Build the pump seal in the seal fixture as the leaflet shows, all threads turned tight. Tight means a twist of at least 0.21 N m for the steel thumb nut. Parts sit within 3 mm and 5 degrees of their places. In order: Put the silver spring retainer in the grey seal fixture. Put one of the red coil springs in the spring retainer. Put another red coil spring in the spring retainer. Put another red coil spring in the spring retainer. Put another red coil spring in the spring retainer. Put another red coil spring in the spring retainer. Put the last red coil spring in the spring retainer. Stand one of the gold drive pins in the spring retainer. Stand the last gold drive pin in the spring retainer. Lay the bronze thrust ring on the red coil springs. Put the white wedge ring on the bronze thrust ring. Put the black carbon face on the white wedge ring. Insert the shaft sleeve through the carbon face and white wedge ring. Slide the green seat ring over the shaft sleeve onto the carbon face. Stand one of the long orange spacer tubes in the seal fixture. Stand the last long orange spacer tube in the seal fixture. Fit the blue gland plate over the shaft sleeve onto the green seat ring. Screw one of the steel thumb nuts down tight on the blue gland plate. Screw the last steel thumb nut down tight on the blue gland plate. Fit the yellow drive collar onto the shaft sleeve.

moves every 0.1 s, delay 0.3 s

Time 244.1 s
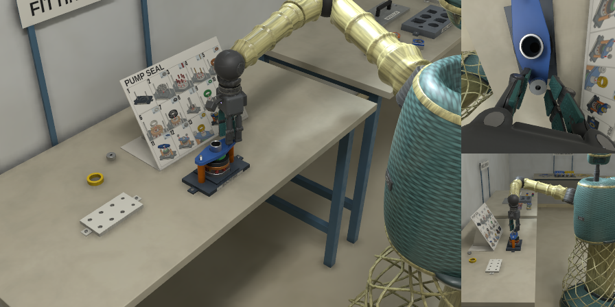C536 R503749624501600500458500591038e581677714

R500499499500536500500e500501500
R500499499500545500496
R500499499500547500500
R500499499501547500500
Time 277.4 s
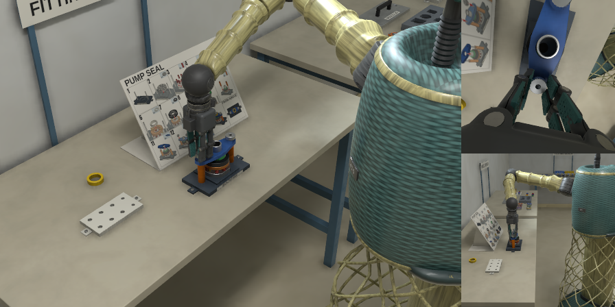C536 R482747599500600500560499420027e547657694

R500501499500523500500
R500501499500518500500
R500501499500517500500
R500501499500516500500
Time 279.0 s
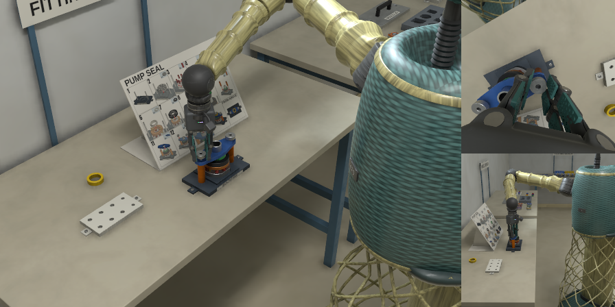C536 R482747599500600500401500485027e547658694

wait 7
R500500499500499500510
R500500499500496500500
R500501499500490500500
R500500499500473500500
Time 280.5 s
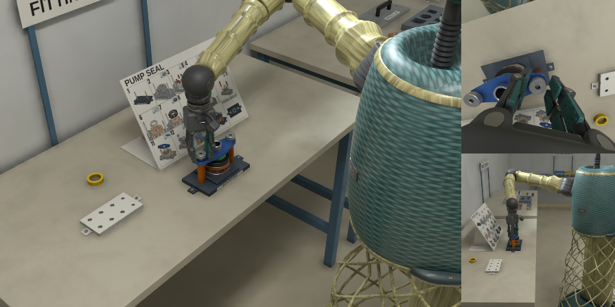C536 R482747598500600500409500459037e547657694

R500499500500450500500e501503501
R500499500500450500500
R500500500500450500500
R500500499500450500500
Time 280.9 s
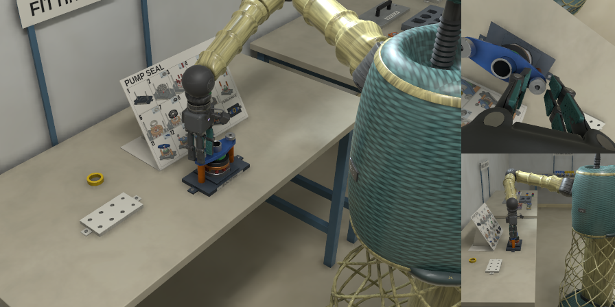C536 R482747598500600500472500404037e547657694

R500500499500450500500
R500499499500451500500
R500499499500451500500
R500500500500450500500
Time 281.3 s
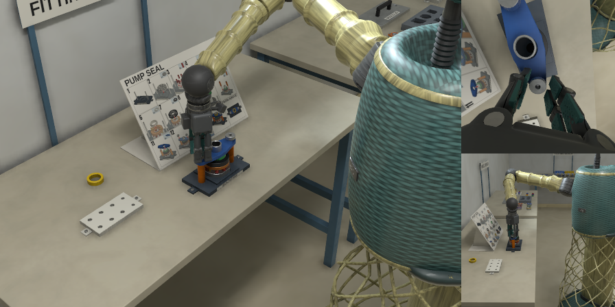C536 R482748598500600500538500408037e547657694

R501500500500450500500e501502500
R501500499500450500500
R500500499500450500500
R500499500500450500500
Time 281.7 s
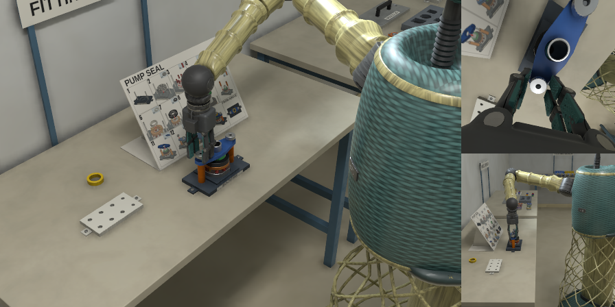C536 R482748598500600500595500468037e547656694

R500499500501450500500
R500500499501450500500e499501501
R500500499500450500500
R500500500500450500500
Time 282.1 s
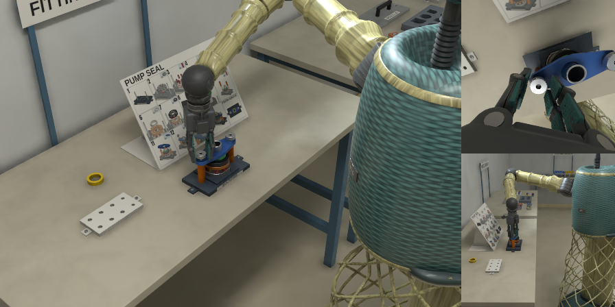C536 R482747598500600500590500544037e547655694

R500499500500450500500
R501499499500450500500
R501500499500451500500
R500500499500450500500
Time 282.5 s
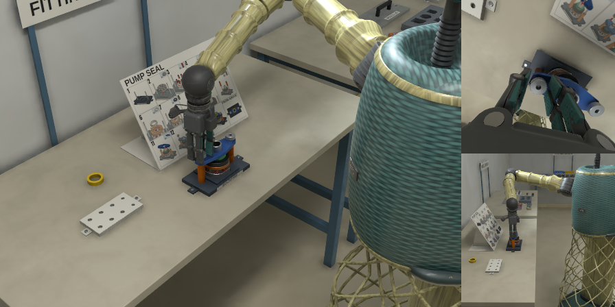C536 R482748599500600500543500590037e547656694

R500500499500453500500e500501500
R500499500501472500500
R501499500501491500500
R500499499500499500500
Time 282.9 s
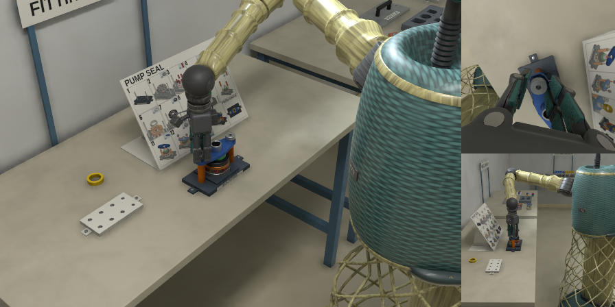C536 R482748598500600499469500595037e547655694

R500500499
R500500499500501500488
R500500500500504500500
R500500500500510500500
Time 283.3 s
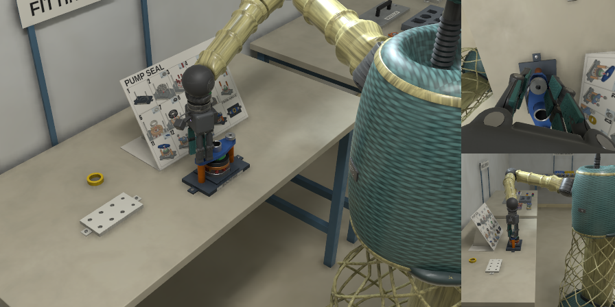C536 R482747598500600500454500589037e547655694

R501500499500526500500
R501500499500542500500
R501500499500549500496
R501500499500551500500e500503500
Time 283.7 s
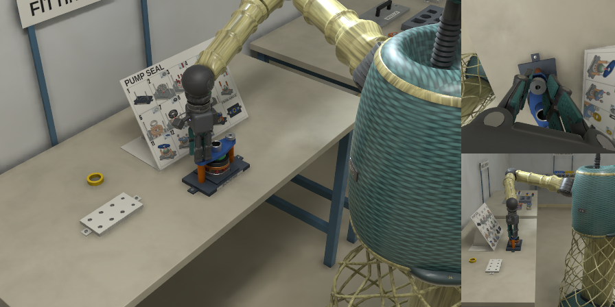C536 R482748599500600500473500596028e547655694

R501500499500551500500
R501500498500551500500
R501500498500551500500
R501500498499551500500
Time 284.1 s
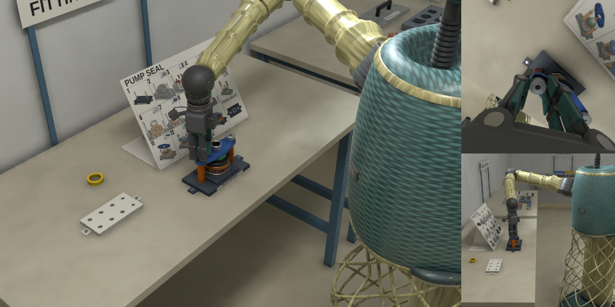C536 R482748599500600500538500592028e547655694

R501500498499550500500
R500500498500550500500e500503501
R500500498500551500500
R500500498500550500500
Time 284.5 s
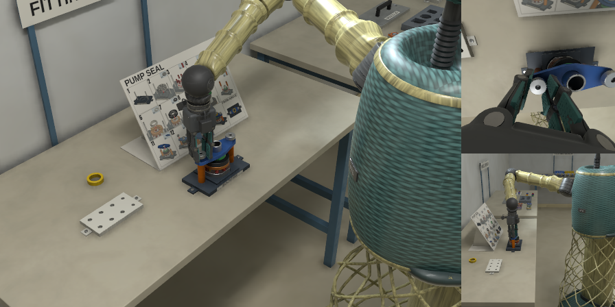C536 R482748599500600500595500530028e547655694

R500500498499551501500
R500500498499548501500
R500500498500537500500
R500500498500524500500
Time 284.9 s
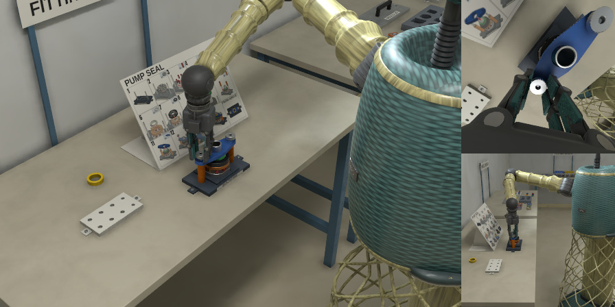C536 R482748599500600500589500455028e547656694

R500500498500518500500
R500500498500517500500
R500500498500517501500
R500500498500519501500
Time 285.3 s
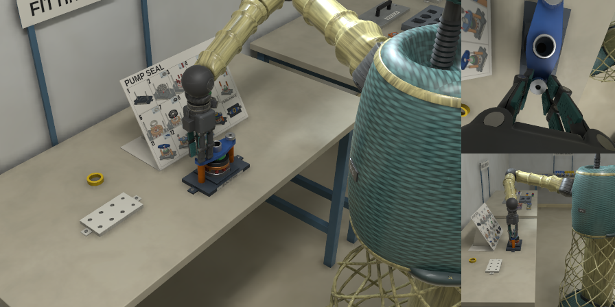C536 R482748599501600500562500422028e546656694

R500500498499530500500e501504501
R500500498499543500500
R500500498500549500500
R500500499500551500500
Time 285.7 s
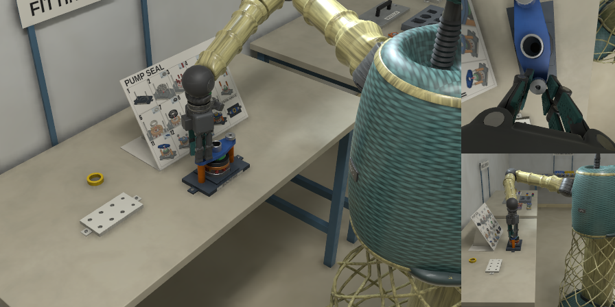C536 R482748599500600500539500408028e547656694

R500500499500551501500
R500500499500551501500
R500500499500550500500e501504501
R500500499500550500500
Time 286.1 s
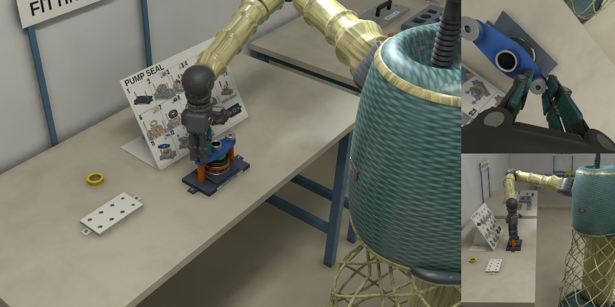C536 R482748599500600500457500410028e547657694

R500500499500551500500
R500500499500547500500
R500500499500529500500
R500500499500510500500
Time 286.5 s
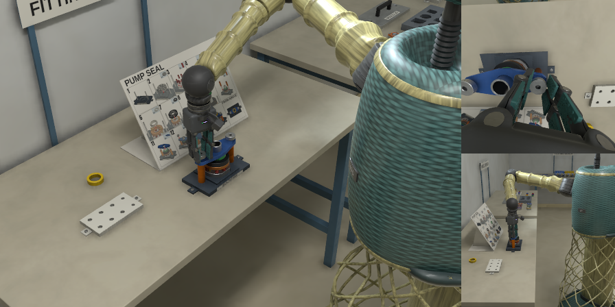C536 R482748598500600500406500465028e547657694

hold
hold
R500500499500496500510
R500500499500489500500
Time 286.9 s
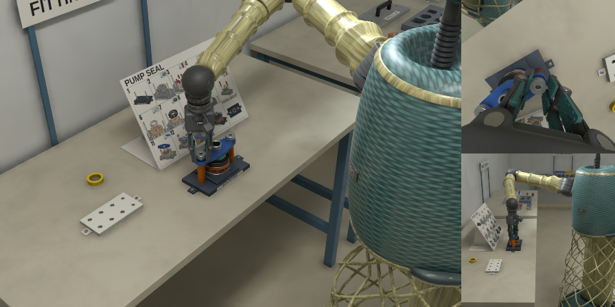C536 R482748598500600500400500491028e547657694

R500500499500474500500
R500499499500458500500
R500499500500451500500
R500499500500450500500
